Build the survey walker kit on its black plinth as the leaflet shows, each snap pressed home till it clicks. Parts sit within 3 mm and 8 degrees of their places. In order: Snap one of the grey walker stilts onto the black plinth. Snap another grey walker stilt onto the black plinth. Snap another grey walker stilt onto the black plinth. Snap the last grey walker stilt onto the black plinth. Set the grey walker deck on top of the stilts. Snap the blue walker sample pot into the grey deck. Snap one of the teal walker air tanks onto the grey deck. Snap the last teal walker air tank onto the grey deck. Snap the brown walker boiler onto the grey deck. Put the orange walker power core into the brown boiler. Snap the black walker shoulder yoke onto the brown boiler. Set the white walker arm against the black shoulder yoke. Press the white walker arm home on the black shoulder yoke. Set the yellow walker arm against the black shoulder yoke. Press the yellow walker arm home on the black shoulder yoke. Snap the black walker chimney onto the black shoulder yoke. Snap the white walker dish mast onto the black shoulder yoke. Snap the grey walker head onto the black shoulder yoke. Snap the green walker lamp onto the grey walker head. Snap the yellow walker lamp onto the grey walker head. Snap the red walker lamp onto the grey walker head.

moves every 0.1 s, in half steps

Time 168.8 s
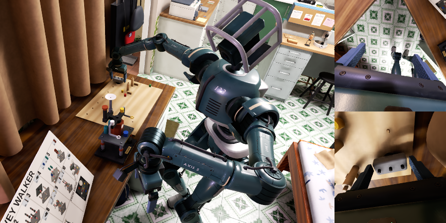C538 R451726605504598518402500522085e514638580 L509663352500600500462500592110e582620339

R500500500500500500460
R500500500500500500460
R500500500500500500460
R500500500500500500490
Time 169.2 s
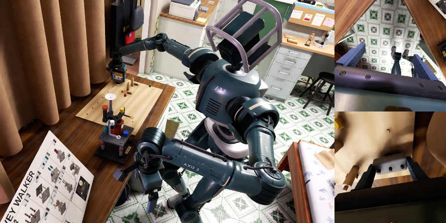C538 R451726605504598518402500522071e514638580 L509663352500600500462500592110e582620339

R500500500500500500490
R500500500500500500490
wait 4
R500474490500504500500
R502450476500508500500
R507436449500516500500
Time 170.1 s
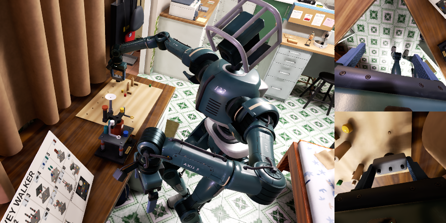C538 R452717599505598518404500528071e519635583 L509663352500600500462500592110e582620339

R511436426500522500500
R512436415500528500500
R514438409498530499500
R516442407498530499500
